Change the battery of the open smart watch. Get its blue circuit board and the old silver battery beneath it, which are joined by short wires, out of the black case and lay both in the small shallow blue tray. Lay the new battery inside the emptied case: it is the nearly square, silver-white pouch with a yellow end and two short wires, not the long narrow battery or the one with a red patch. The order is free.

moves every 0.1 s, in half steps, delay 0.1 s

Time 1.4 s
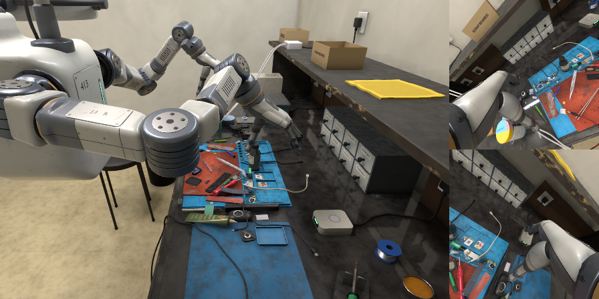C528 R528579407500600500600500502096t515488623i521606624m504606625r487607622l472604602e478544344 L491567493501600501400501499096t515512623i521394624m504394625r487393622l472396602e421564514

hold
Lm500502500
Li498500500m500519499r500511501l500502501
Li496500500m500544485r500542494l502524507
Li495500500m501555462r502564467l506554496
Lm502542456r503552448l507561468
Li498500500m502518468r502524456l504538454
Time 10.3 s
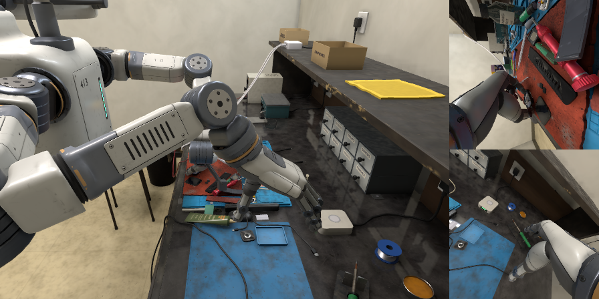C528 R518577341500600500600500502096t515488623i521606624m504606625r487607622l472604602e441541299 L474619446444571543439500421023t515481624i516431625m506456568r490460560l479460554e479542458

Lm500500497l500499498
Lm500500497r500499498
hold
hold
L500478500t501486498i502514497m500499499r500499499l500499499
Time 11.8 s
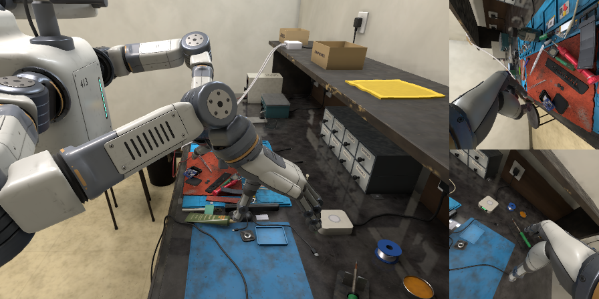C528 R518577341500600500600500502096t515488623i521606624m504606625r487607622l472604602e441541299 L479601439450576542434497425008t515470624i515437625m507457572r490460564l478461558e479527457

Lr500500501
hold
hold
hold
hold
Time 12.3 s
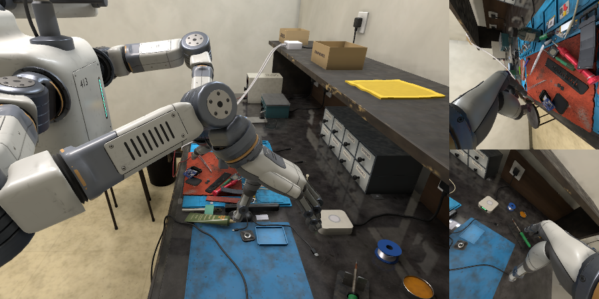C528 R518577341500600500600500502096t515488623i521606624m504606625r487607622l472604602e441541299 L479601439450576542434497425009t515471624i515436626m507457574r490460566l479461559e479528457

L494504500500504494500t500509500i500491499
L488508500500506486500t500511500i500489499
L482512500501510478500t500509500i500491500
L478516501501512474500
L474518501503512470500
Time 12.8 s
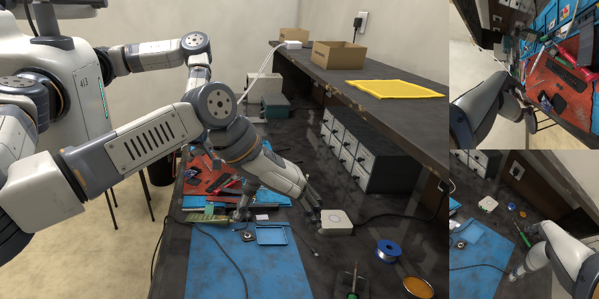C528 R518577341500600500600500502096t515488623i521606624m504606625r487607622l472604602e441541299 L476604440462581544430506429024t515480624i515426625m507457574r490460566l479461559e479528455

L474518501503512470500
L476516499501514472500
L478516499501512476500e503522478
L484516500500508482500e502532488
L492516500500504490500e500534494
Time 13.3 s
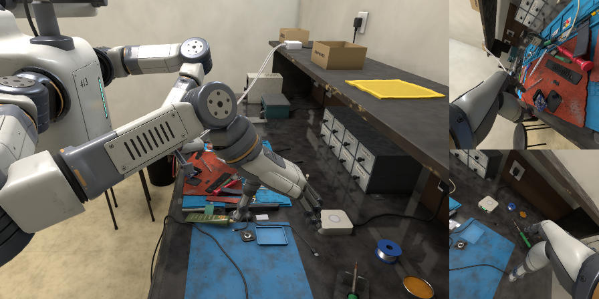C528 R518577341500600500600500502096t515488623i521606624m504606625r487607622l472604602e441541299 L471609440488587548426525438025t515481624i515426626m507457574r490460566l479461559e479534448

L496520500500502496500e500532502
L498520502e500528506
L500514502
hold
hold
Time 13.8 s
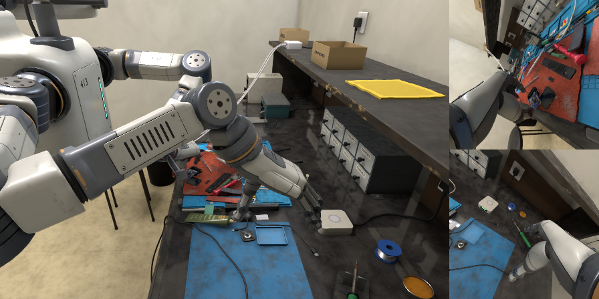C528 R518577341500600500600500502096t515488623i521606624m504606625r487607622l472604602e441541299 L470613440492587548426527438025t515481624i515426626m507457574r490460566l479461559e479539449

hold
L498502500
L498506500
L496510502
L496510502500500498500
L498510502
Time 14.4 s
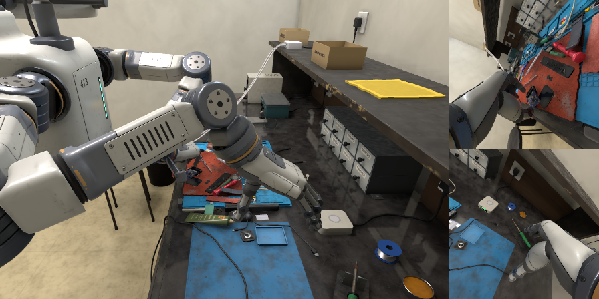C528 R518577341500600500600500502096t515488623i521606624m504606625r487607622l472604602e441541299 L470614440492587548426527439025t515481624i515426626m507457574r490460566l479461559e479541449

L498510500
L498512500
L500512500
L500512500e498516502
L500510500e498518506
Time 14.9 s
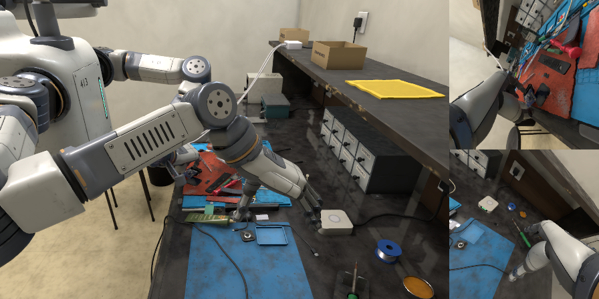C528 R518577341500600500600500502096t515488623i521606624m504606625r487607622l472604602e441541299 L469617440493587548426528439025t515481624i515426626m507457574r490460566l479461559e479543448

hold
hold
hold
Lt500490500i500510500
Lt500488500i500512500
Lt500489500i500511500
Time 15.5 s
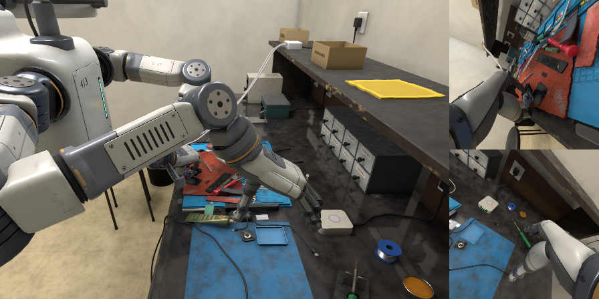C528 R518577341500600500600500502096t515488623i521606624m504606625r487607622l472604602e441541299 L469618440492587548426528439018t515477624i515430626m507457574r490460566l479461559e479545449

Lt501498499i501504498
Lt501497499i501506498m500500497r500500497l501500497
hold
Li501504499m500500497r500500497
Lt501498499m500500497r500500497l500500498
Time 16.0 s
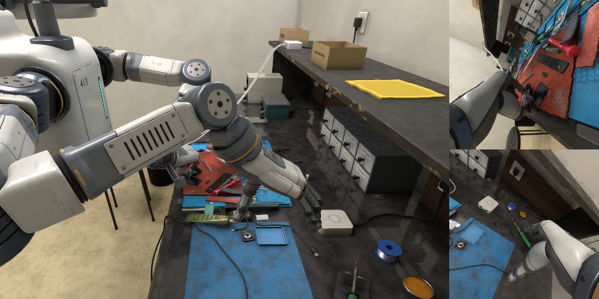C528 R518577341500600500600500502096t515488623i521606624m504606625r487607622l472604602e441541299 L469618440493587549426528439011t515472624i515435625m507457571r490460563l479461557e479545449

Lm500500497l500500498
Lm500500497r500500497l500500498
Lm500500497r500499497l500499498
Lm500500497
Lm500499498l500499498
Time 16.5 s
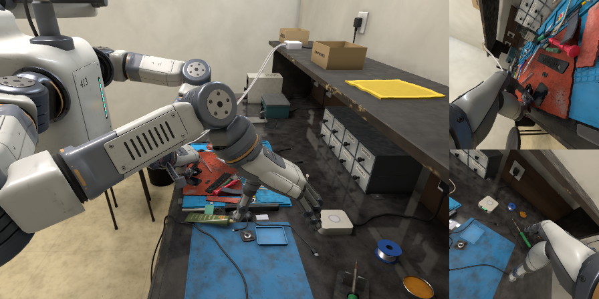C528 R518577341500600500600500502096t515488623i521606624m504606625r487607622l472604602e441541299 L469618441493587549426528439009t515470623i516435625m507457566r490459559l479460553e479545449

Lm500499498r500499499l500499499
Ll500499499
Lr500499499
hold
hold
L500498500
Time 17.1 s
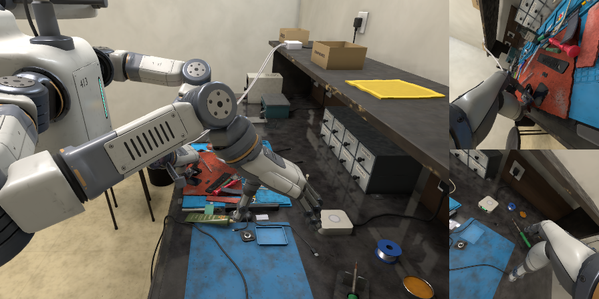C528 R518577341500600500600500502096t515488623i521606624m504606625r487607622l472604602e441541299 L469618441493587549426528439009t515470623i516435625m507456564r490458558l478459552e479545449

L500494500m500500501
L498490498
L496490496t500497500i500504500
L494492496t500496499i500504499m500500499
Lt499500501i499500501m499501509r500502509l501502507
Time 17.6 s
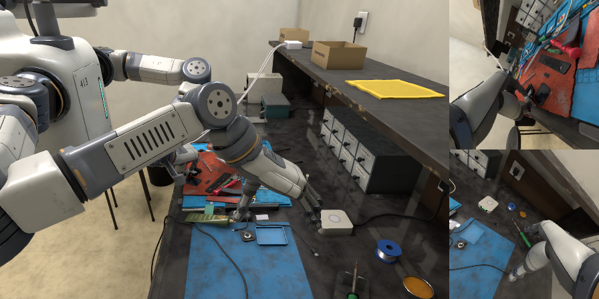C528 R518577341500600500600500502096t515488623i521606624m504606625r487607622l472604602e441541299 L469616440493587548426528438005t515468623i516440624m507456565r490458558l478459552e479544449

Lt499500502i499500502
Lt500500502
Lt500497501i500504501l500500502
Lt500495500i501507500
Lt500494500i501508500
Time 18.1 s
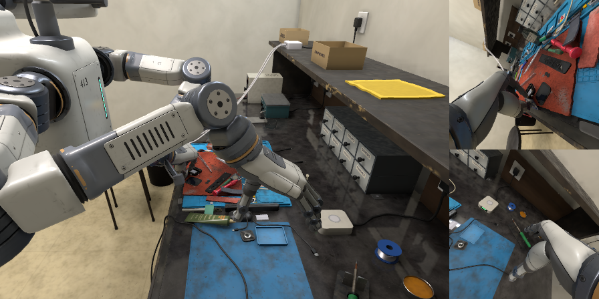C528 R518577341500600500600500502096t515488623i521606624m504606625r487607622l472604602e441541299 L469616440493587548426528439002t515466625i516442626m506457574r490460566l479461559e479543449

Lt500494500i501507499
Lt500495500i500502499
Lt500494499
Lt501497498i501505498r500500499
Lt501496498i501507498m500500497r500500497l500500498
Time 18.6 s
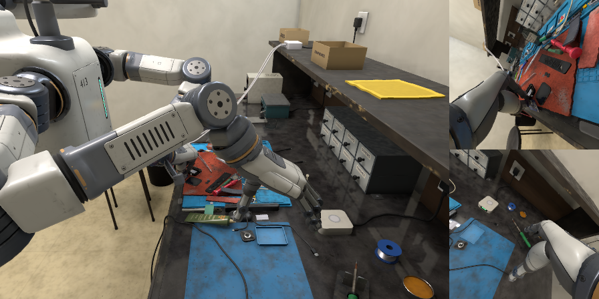C528 R518577341500600500600500502096t515488623i521606624m504606625r487607622l472604602e441541299 L469616440493587548426528439000t514460625i517448626m506457574r490460566l479461559e479543449

Li501505499
Lt500494499i500502499r500500497l500500498
Lt501492499i501503499m501500498r500499498l500499498
Lt501493499i500503499m501500498
Lt501495499i500501500m500500499
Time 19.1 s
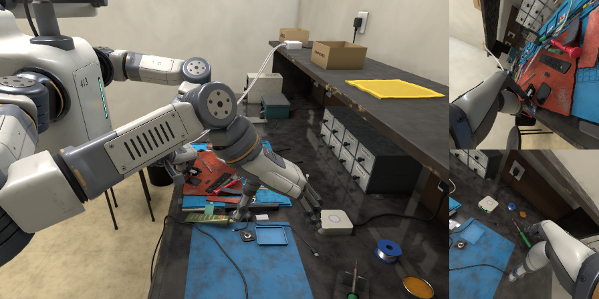C528 R518577341500600500600500502096t515488623i521606624m504606625r487607622l472604602e441541299 L469616440492587548426528438000t514461625i517451625m507457570r490459562l478460556e479544449

Lt501497499i500499500m500500502r500500501l501501501
Lt501492498i501504499r500500502l501501502
Lt501493498m500499500r499500500l501500500
Lm500500498r500499498l500499498
Lm500500497
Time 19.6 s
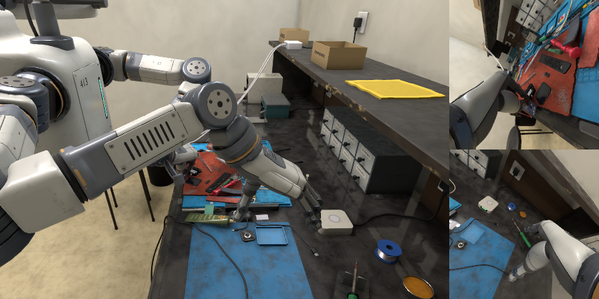C528 R518577341500600500600500502096t515488623i521606624m504606625r487607622l472604602e441541299 L469616440492587548426528438000t515459625i517448626m506456570r490459563l479460556e479544449

Lm500500498
Lt501495498
Li501505498
hold
Lt501495498
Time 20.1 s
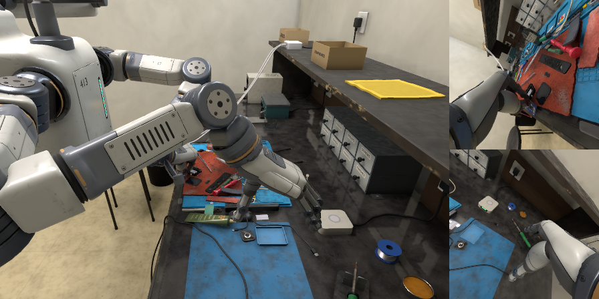C528 R518577341500600500600500502096t515488623i521606624m504606625r487607622l472604602e441541299 L469616440492587548426528439000t515459624i517448626m506456569r491459561l479460555e479544449

Lr499500499
Li500504499
Lt500496499
hold
hold
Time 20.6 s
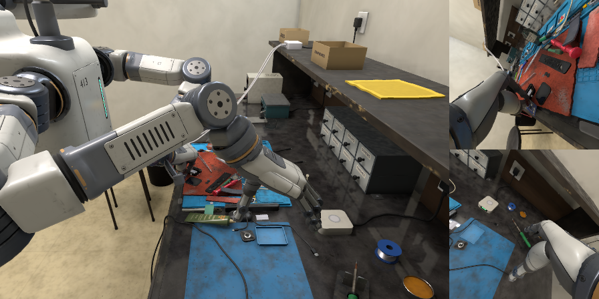C528 R518577341500600500600500502096t515488623i521606624m504606625r487607622l472604602e441541299 L469616440492587548426528438000t514459624i517448626m506456569r490459561l479460555e479544449

hold
hold
hold
hold
Lt501496498
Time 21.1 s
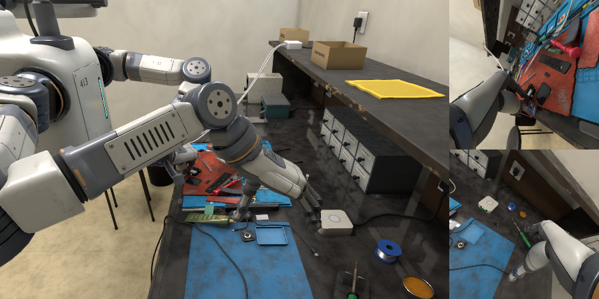C528 R518577341500600500600500502096t515488623i521606624m504606625r487607622l472604602e441541299 L469616440492587548426528438000t514459624i517448626m506456569r490459561l479460555e479544449

hold
hold
hold
Lt501496499i501503499
hold
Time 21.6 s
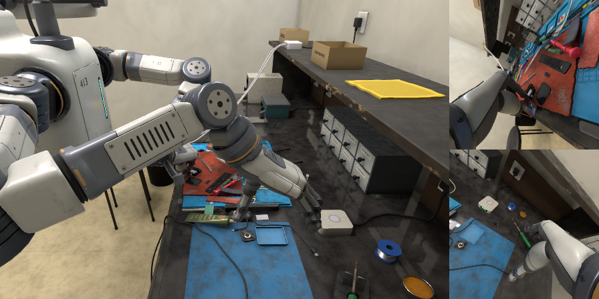C528 R518577341500600500600500502096t515488623i521606624m504606625r487607622l472604602e441541299 L469616440492587548426528438000t514460624i517449626m506456569r490459561l479460555e479544449

hold
hold
hold
hold
hold
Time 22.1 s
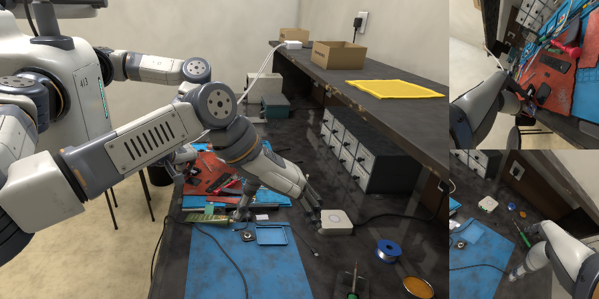C528 R518577341500600500600500502096t515488623i521606624m504606625r487607622l472604602e441541299 L469616440492587548426528438000t515459624i518448626m506456569r490459561l479460555e479544449

Lt500497499
hold
hold
hold
hold
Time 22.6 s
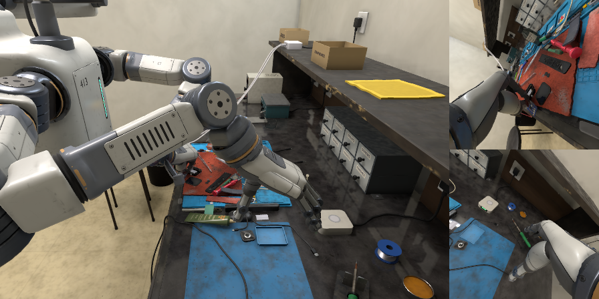C528 R518577341500600500600500502096t515488623i521606624m504606625r487607622l472604602e441541299 L469616440492587548426528438000t514460624i518448626m506456569r490459561l479460555e479544449

hold
hold
hold
hold
hold
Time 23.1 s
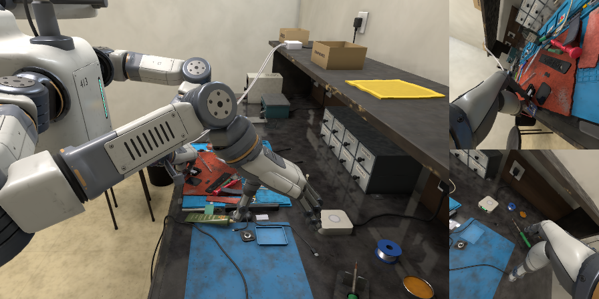C528 R518577341500600500600500502096t515488623i521606624m504606625r487607622l472604602e441541299 L469616440492587548426528438000t514460624i518448626m506456569r490459561l479460555e479544449

hold
hold
hold
hold
hold
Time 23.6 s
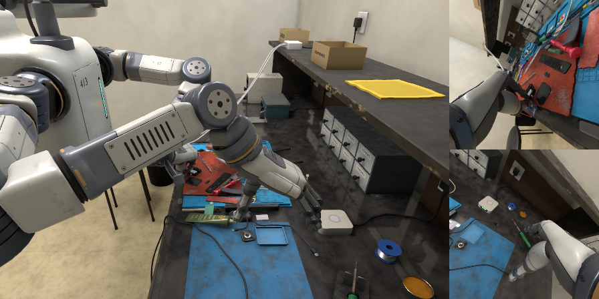C528 R518577341500600500600500502096t515488623i521606624m504606625r487607622l472604602e441541299 L469616440492587548426528438000t514460624i518448626m506456569r490459561l479460555e479544449

hold
hold
hold
hold
hold
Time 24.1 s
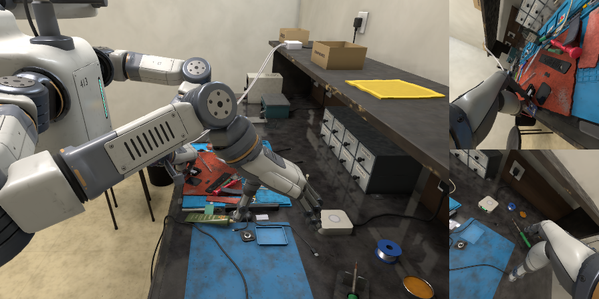C528 R518577341500600500600500502096t515488623i521606624m504606625r487607622l472604602e441541299 L469616440492587548426528438000t514460624i518448626m506456569r490459561l479460555e479544449

hold
hold
hold
hold
hold
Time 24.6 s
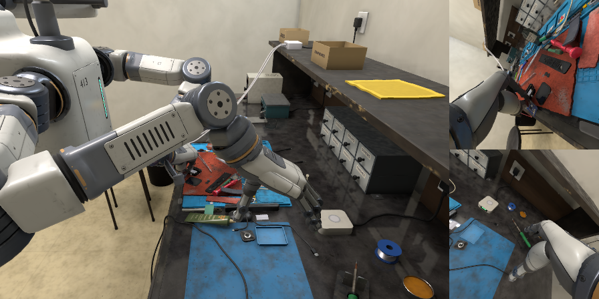C528 R518577341500600500600500502096t515488623i521606624m504606625r487607622l472604602e441541299 L469616440492587548426528438000t514460624i518448626m506456569r490459561l479460555e479544449

hold
hold
hold
hold
hold
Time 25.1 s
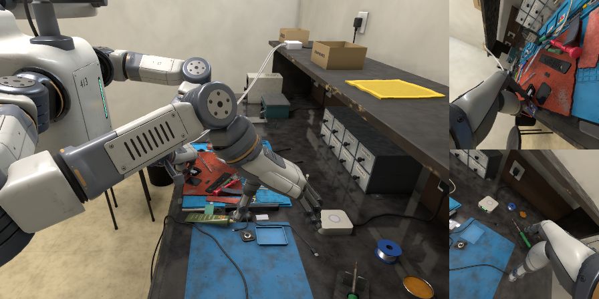C528 R518577341500600500600500502096t515488623i521606624m504606625r487607622l472604602e441541299 L469616440492587548426528438000t514460624i518448626m506456569r490459561l479460555e479544449

hold
hold
hold
hold
hold
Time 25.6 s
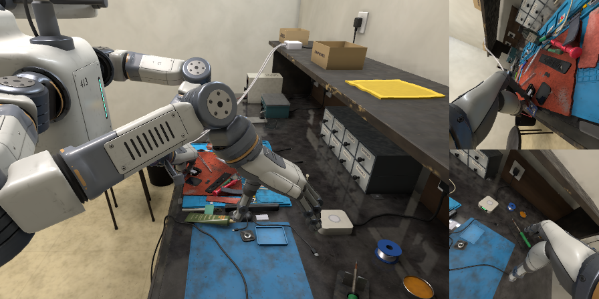C528 R518577341500600500600500502096t515488623i521606624m504606625r487607622l472604602e441541299 L469616440492587548426528438000t514460624i518448626m506456569r490459561l479460555e479544449

hold
hold
hold
hold
hold
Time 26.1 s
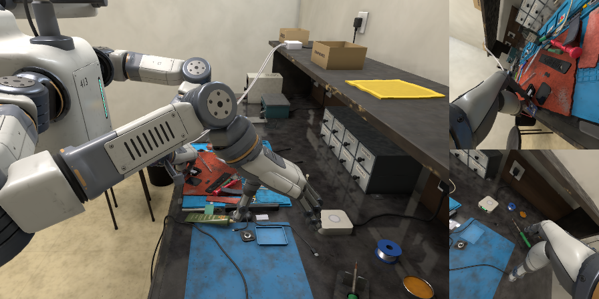C528 R518577341500600500600500502096t515488623i521606624m504606625r487607622l472604602e441541299 L469616440492587548426528438000t514460624i518448626m506456569r490459561l479460555e479544449

hold
hold
hold
hold
hold
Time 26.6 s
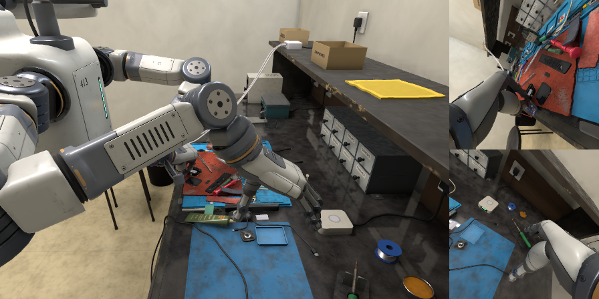C528 R518577341500600500600500502096t515488623i521606624m504606625r487607622l472604602e441541299 L469616440492587548426528438000t514460624i518448626m506456569r490459561l479460555e479544449

hold
hold
hold
hold
hold
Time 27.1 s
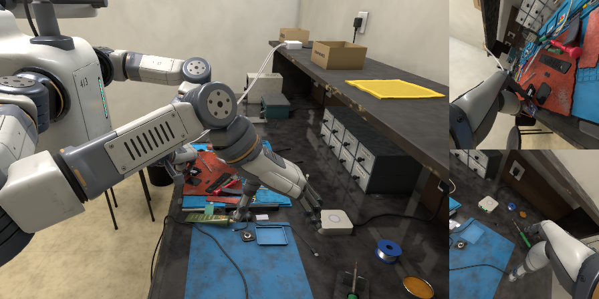C528 R518577341500600500600500502096t515488623i521606624m504606625r487607622l472604602e441541299 L469616440492587548426528438000t514460624i518448626m506456569r490459561l479460555e479544449

hold
hold
hold
hold
hold
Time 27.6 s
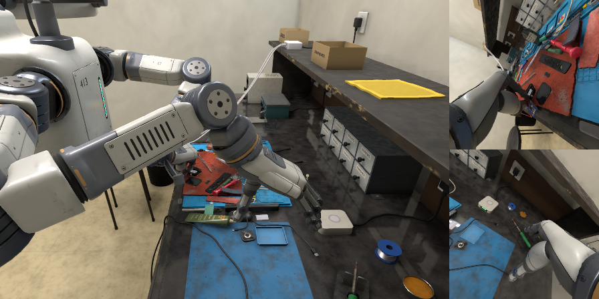C528 R518577341500600500600500502096t515488623i521606624m504606625r487607622l472604602e441541299 L469616440492587548426528438000t514460624i518448626m506456569r490459561l479460555e479544449

hold
hold
hold
hold
hold
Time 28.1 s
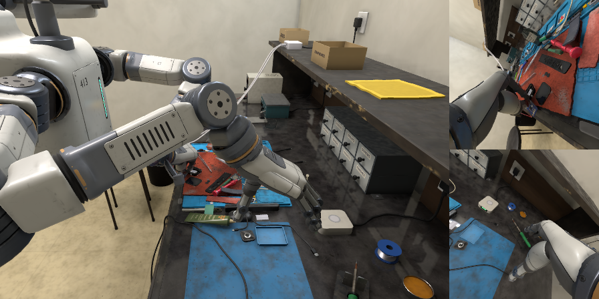C528 R518577341500600500600500502096t515488623i521606624m504606625r487607622l472604602e441541299 L469616440492587548426528438000t514460624i518448626m506456569r490459561l479460555e479544449

hold
hold
hold
hold
L502500502t500499499i500501500
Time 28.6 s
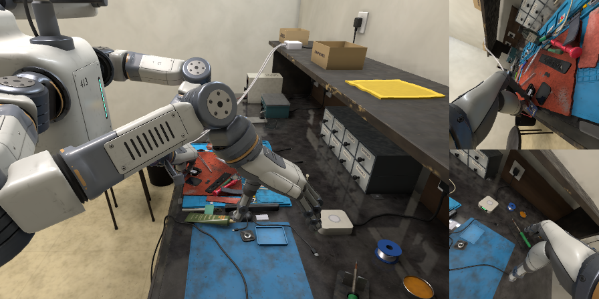C528 R518577341500600500600500502096t515488623i521606624m504606625r487607622l472604602e441541299 L469616440492587548426528438000t514460624i518448626m506456569r490459561l479460555e479544449

L504500504t500507500i499492501m500500502r500500502l500501501
L506496506t500519501i498479502m500500504r500502503l500500502
L506494506t500523500i497474500m500500505r500502504l500500502
L504496502t500517500m500500504l500500502
Lr500500502l500500502
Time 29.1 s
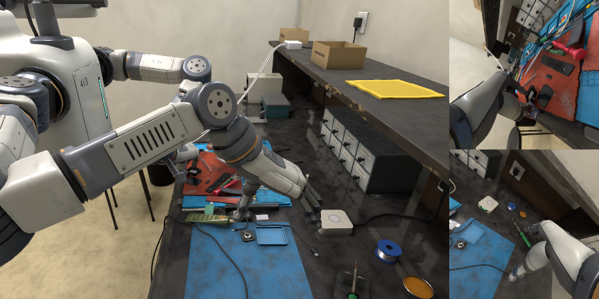C528 R518577341500600500600500502096t515488623i521606624m504606625r487607622l472604602e441541299 L470615441492587548426528439025t514481624i515426627m506456574r490461564l478460557e479542450

Lt501502500i500498498
Lr500499501
Li500502499l501501501
R500490500e500492500 L500492500t500499500i500501500e500488498
R500476500e500476500 L500476500i500501500e500472498
R500462500e500460500 L500462500e500460500
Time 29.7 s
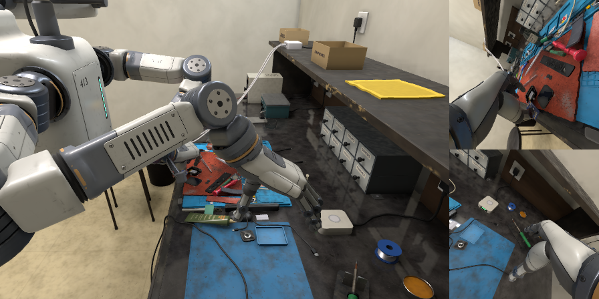C528 R518575341500600500600500501096t515488623i521606624m504606625r487607622l472604602e441538299 L470614441492587548426528439027t515482624i515424625m506456574r490460566l479461559e479539450

R500450500e500452500 L500450500t500499500i500501500e500452502
R500442500e502450500 L500444500e500446502
R500446500e502452500 L500446500e500448502
R500454500e500454500 L500452500e500454502
R500456500e500454500 L500456500e500456500
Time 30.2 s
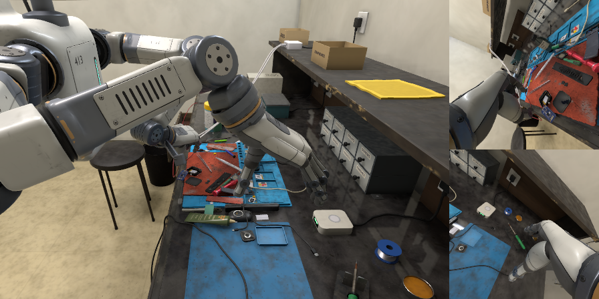C528 R518561341500600500600500501096t515488623i521606624m504606625r487607622l472604602e441525299 L470600441493587548426528438026t515482624i515425625m506456574r490460566l479461559e479526450

R500460500e500456500 L500462500e500458498
R500474500e498464500 L500474500e500468496
hold
hold
hold
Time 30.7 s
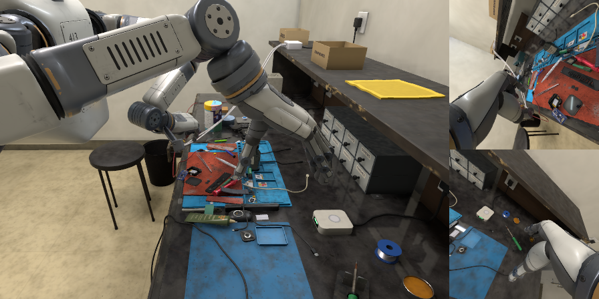C528 R518555341499600500600501502096t515488623i521606624m504606625r487607622l472604602e441518299 L470593441492587548426528439026t515482624i515425625m506456574r490460566l479461559e479520450

hold
hold
L500502502496508500500i500502500
L500506504494516502500t500495500i500506499m500500499r500500499l500500499
L502510506492526502500t500501500i500501500m499500500r501500500l500500501
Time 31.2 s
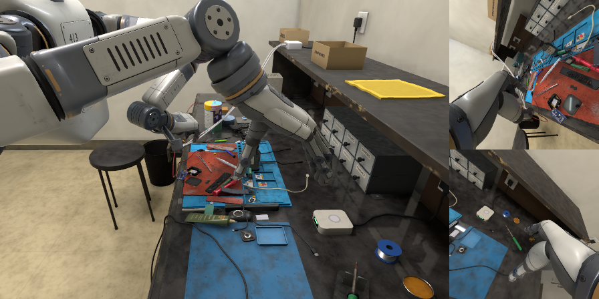C528 R518554341500600500600500502096t515488623i521606624m504606625r487607622l472604602e441518299 L470594441495588547423526442024t515481624i515427625m506456574r490460566l479461559e479519451

L502512506488532504500t500500501i500499500r500500501l500500501
L500514508486534504500t500501500m500500501r500500501l500500501
L502514510486534504500e497504540
L502514508488536504500e496514556
L500516510488536504500e492516560
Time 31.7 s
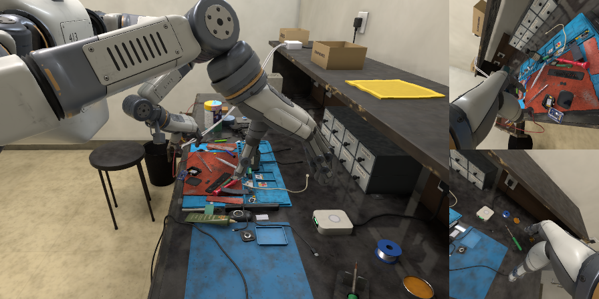C528 R518554341500600500600500502096t515488623i521606624m504606625r487607622l472604602e441518299 L471597443505593536407518467024t515480624i515426625m506457575r490460566l478461560e479518459

L502516508486534502500e488514562
L502516508486534502500e486508568
L500516506486536502500e480508573
L496514504488536502500e465520593
L492514500490536502500e449532601
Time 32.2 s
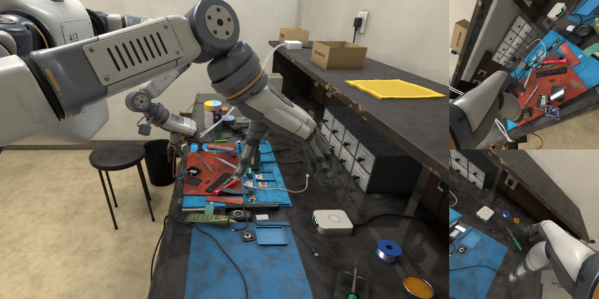C528 R518554341500600500600500502096t515488623i521606624m504606625r487607622l472604602e441518299 L471602444513597521401514497024t515480624i515426625m506457575r490460566l478461560e473522479

L490516498492536500500e439534598
L488514496492538498500e434528586
L486514496494538498500e434518576
L486516496494538500500e432508568
L488516496492538500500e434498558
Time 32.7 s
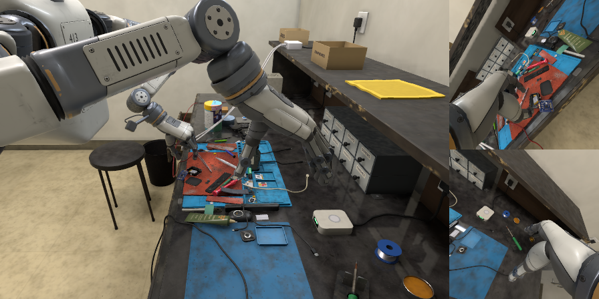C528 R518554341500600500600500502096t515488623i521606624m504606625r487607622l472604602e441518299 L468606443518598511405515527024t515480624i515426625m506457575r490460566l478461560e460528498

L488514496492536500500e439494548
L486514496492536500500e443492540
L490512496494530500500e453494531
L492512498496522500500e465498521
L496516498496512500500e480506509
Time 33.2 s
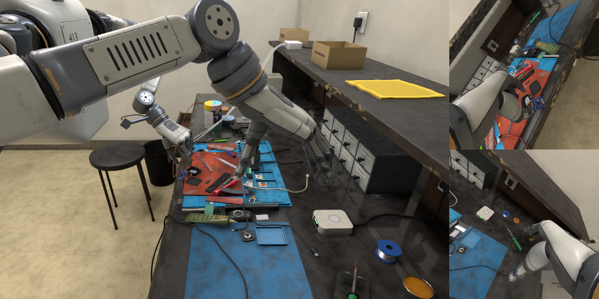C528 R518555341500600500600500502096t515488623i521606624m504606625r487607622l472604602e441518299 L465610442521598499419517556024t515480624i515426625m506457575r490460566l478461560e443527511

L498522500e490514502
L498516500
L500506500500502500500
L500500500
hold
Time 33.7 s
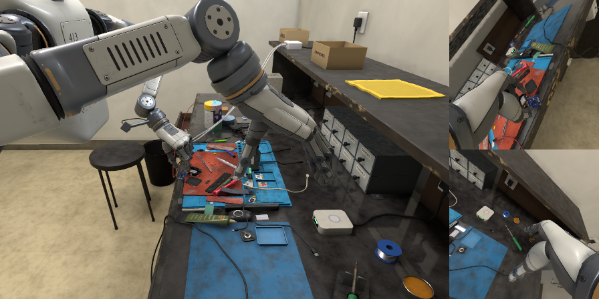C528 R518554341500600500600500502096t515488623i521606624m504606625r487607622l472604602e441518299 L465613442521598498421518558024t515480624i515426625m506457575r490460566l478461560e442529512

L500500500
L502504502
L502508502500498500500e494508502
L500510502e492510502
L500512504e490510502
L500512502e492508502
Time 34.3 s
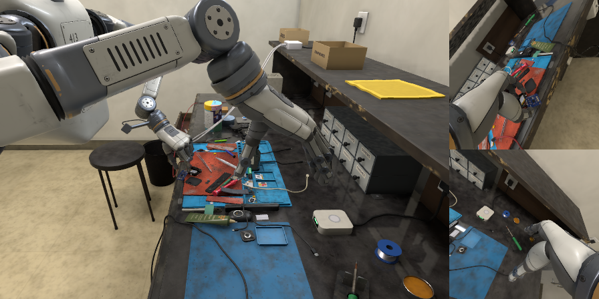C528 R518554341500600500600500502096t515488623i521606624m504606625r487607622l472604602e441518299 L465614442521598498420518557024t515480624i515426625m506457575r490460566l478461560e441530512

L500512500e492510502
L500512500e494510500
L500510500e494508502
L500510500e496508500
L500512500e494510500
